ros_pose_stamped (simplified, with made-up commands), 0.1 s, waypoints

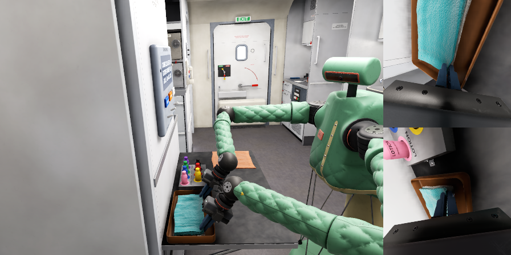R 779 155 36, 57 -1 -82, -82 1 -57, 4. L 780 371 35, 57 -1 -82, -82 1 -57, 4. Base. Camera 776 1135 694, 4 -95 -31, -100 -2 -5
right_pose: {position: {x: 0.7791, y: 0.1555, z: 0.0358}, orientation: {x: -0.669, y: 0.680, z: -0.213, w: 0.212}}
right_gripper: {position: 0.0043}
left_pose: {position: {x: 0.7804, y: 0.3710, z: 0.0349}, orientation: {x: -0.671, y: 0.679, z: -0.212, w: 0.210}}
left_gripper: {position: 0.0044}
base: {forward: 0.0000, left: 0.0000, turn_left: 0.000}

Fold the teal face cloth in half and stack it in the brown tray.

right_pose: {position: {x: 0.7792, y: 0.1554, z: 0.0358}, orientation: {x: -0.669, y: 0.681, z: -0.213, w: 0.209}}
right_gripper: {position: 0.0193}
left_pose: {position: {x: 0.7804, y: 0.3712, z: 0.0349}, orientation: {x: -0.671, y: 0.678, z: -0.211, w: 0.210}}
left_gripper: {position: 0.0194}
base: {forward: -0.0002, left: -0.0001, turn_left: 0.000}
